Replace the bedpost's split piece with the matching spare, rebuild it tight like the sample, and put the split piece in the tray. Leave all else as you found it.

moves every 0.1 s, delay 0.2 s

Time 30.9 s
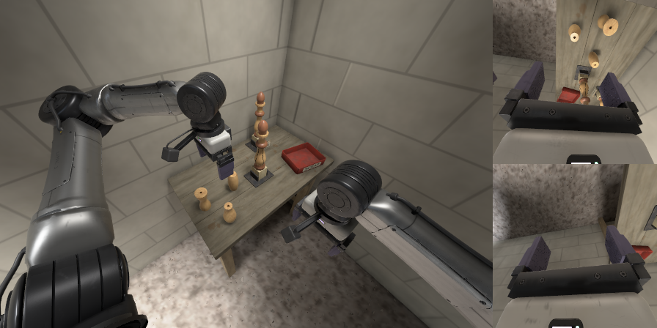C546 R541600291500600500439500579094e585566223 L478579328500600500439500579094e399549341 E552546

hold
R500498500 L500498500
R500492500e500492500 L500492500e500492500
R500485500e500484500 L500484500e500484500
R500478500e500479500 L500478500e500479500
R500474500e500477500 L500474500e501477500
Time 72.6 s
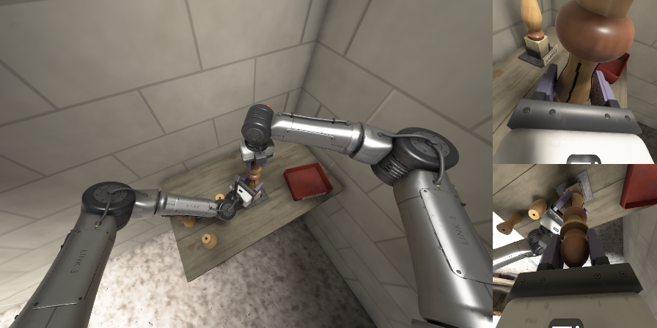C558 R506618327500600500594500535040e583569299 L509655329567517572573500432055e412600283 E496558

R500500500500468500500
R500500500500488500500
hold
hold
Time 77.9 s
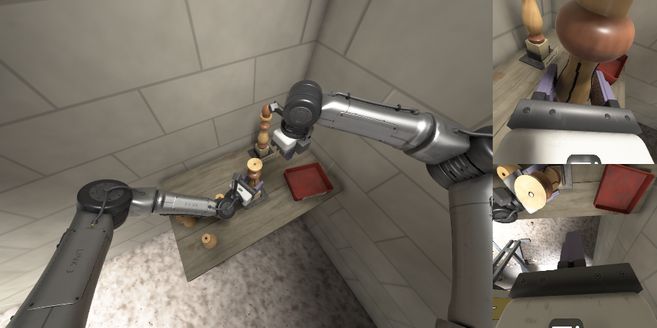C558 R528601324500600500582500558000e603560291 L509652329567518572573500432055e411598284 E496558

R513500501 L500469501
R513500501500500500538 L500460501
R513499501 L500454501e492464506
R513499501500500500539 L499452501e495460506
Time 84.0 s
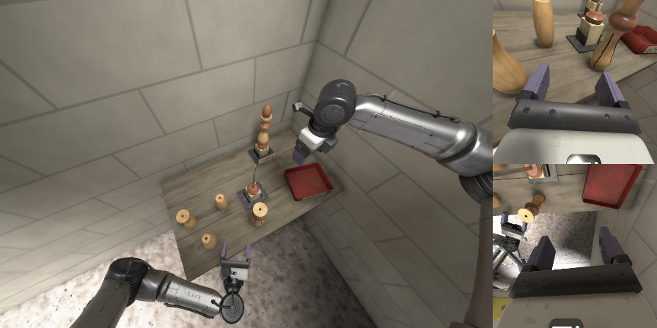C558 R545601324500600500582500558075e616561283 L487673268501518598600500499078e408646239 E496558

L469495488501488500500e486501462
L480496492501494500503e489500472
L490498496e494500485
hold
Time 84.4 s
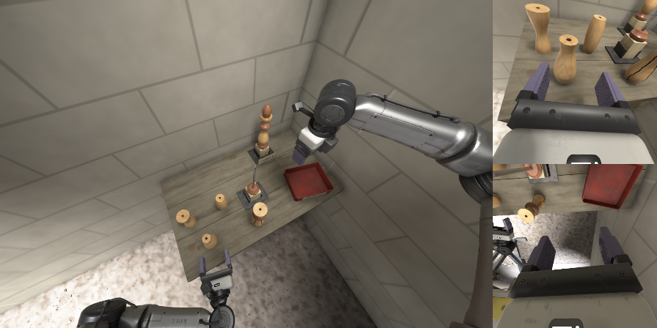C558 R545601324500600500582500558075e616561283 L468670261473518595596500527078e399650216 E496558

hold
hold
hold
hold
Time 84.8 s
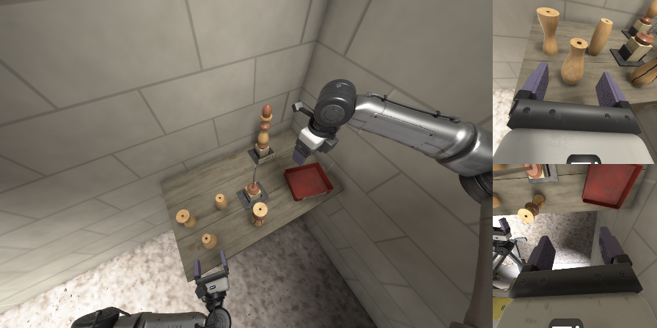C558 R545601324500600500582500558075e616561283 L465669260471517594596500529081e398649212 E496558

L498504505e500500494
L496509512e500501491
L494515519e500500498
L493518525500500500494e500499508
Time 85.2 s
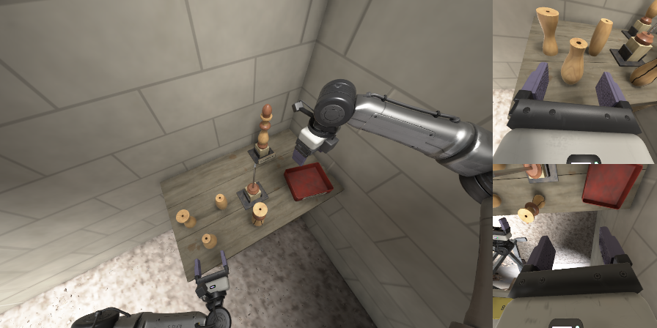C558 R545601324500600500582500558075e616561283 L465670261471517594596500529081e398649211 E496558

L492515528
L492512527499500499490
L493509521
L495505516500500500500
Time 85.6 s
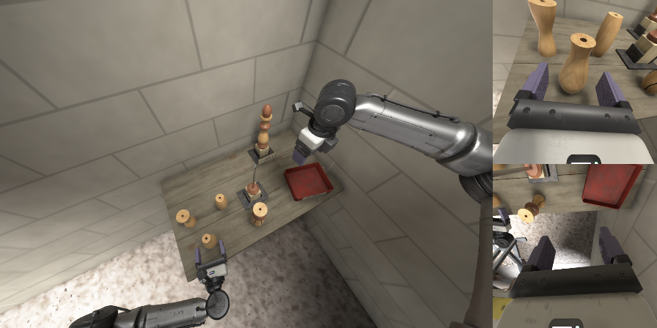C558 R545601324500600500582500558075e616561283 L462677272471517594596500529078e397649214 E496558

L498503508
hold
hold
L500499500500500500460
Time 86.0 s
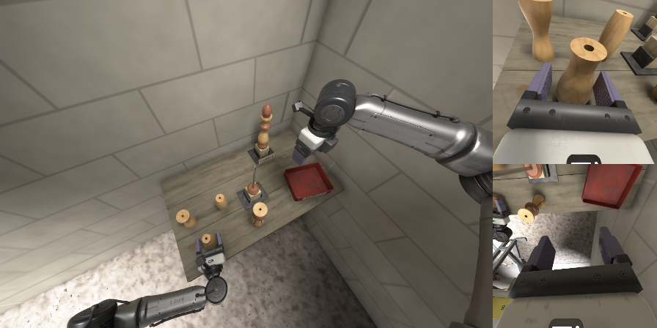C558 R545601324500600500582500558075e616561283 L460680278471517594596500529071e397648216 E496558

L500499500500500500460
L500500500500500500460
L500500500500500500460
L500500500500500500460
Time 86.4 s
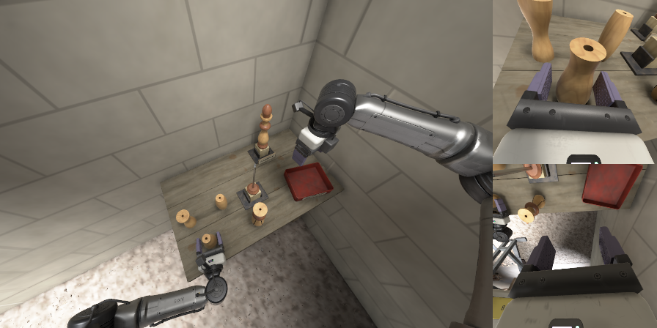C558 R545601324500600500582500558075e616561283 L460679278471517594596500529064e397648216 E496558

L500500500500500500490
L500500500500500500490
L500500500500500500490
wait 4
L500493500
L500484500
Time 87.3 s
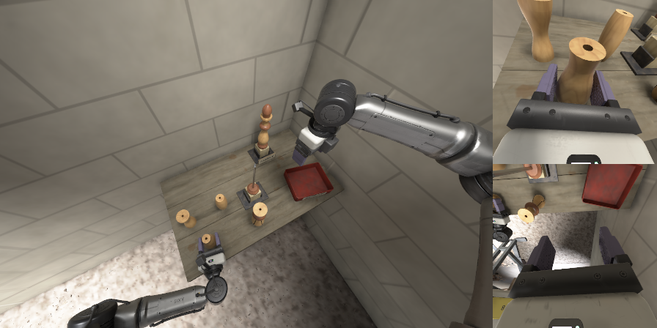C558 R545601324500600500582500558075e616561283 L460680278471517594596500529054e397648216 E496558

L500473501500502500500
L501463502500504500500e487491508
L504455505500507500500e485488513
L509451510500511500500
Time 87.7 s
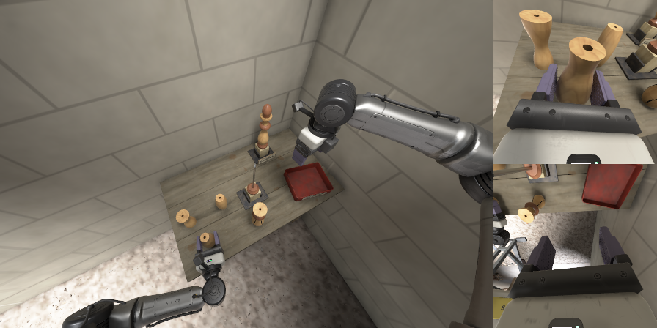C558 R545601324500600500582500558075e615561283 L460671278473518595596500527054e395647216 E496558

L516451517501514500500
L522454524501516500500
L525457528500517500500
L526458528500518500500e497483537
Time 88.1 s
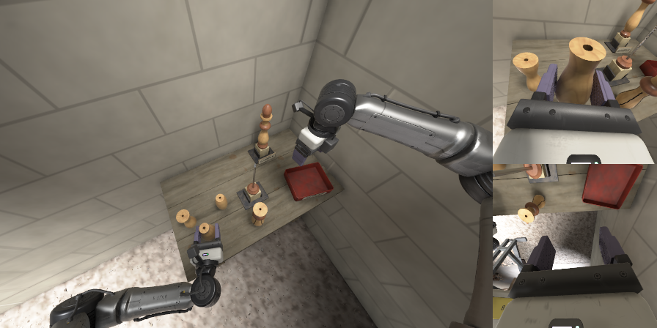C558 R545601324500600500582500558075e616561283 L467648285493518598600500507054e389641226 E496558

L526459528501518500500e497479539
L526459528501519500500
L527459528500519500500
L527459528500519500500
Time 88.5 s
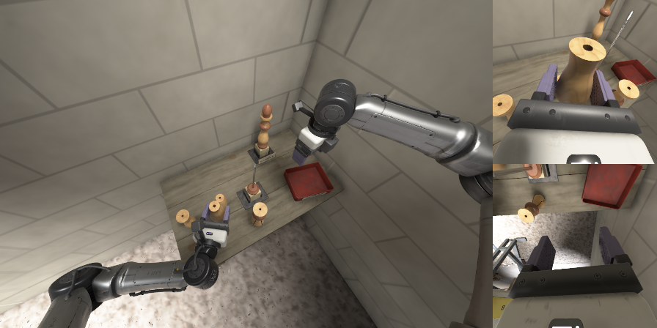C558 R545601324500600500582500558075e616561283 L478630297520517596598500480054e389632243 E496558

L527459528500519499500
L526459529500518499500
L527461530500517500500
L528465531500516500500
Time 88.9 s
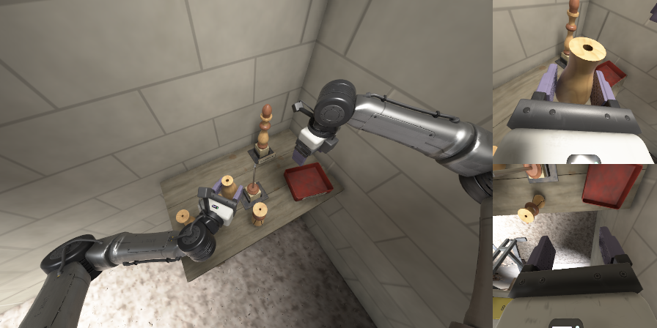C558 R545601324500600500582500558075e616561283 L489614308543517589590500456054e389622255 E496558

L529475533499514500500
L530487534499512500500
L526498530500508500500
L519505523500505500500
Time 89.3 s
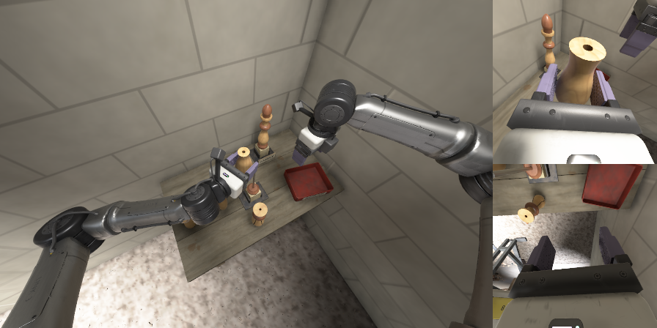C558 R545601324500600500582500558075e616561283 L501601321562518576578500437054e393607269 E496558

L510511513
L503514505
L500511501
hold
